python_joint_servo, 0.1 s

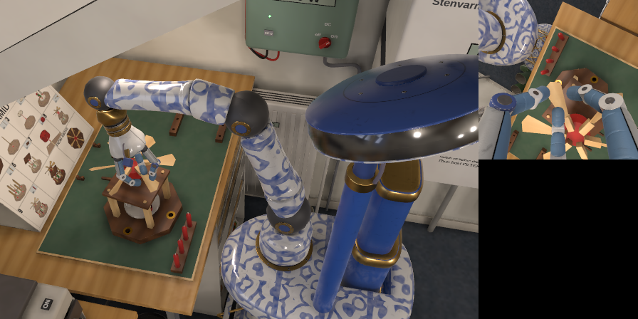R joints 5 14 2 85 6 98 2, 430 7 1075, -28 12 -95, 96 -6 -29, 26, tips 0 -21 147, 18 11 146, -18 10 146. Torso joints 447. Base. Camera 52 721 2062, 12 -63 -77, -98 -19 0
arm.servo_j([0.083, 0.240, 0.039, 1.477, 0.097, 1.713, 0.032])
arm.gripper.move(0.026)
arm.move_thumb(0.000, -0.021, 0.147)
arm.move_index(0.018, 0.011, 0.146)
arm.move_middle(-0.018, 0.010, 0.146)
torso.move(0.447)
base.move(0.000, 0.000, 0.000)

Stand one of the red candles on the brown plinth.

arm.servo_j([-0.014, 0.237, 0.022, 1.539, 0.092, 1.736, 0.483])
arm.move_thumb(0.000, -0.022, 0.147)
arm.move_index(0.018, 0.011, 0.147)
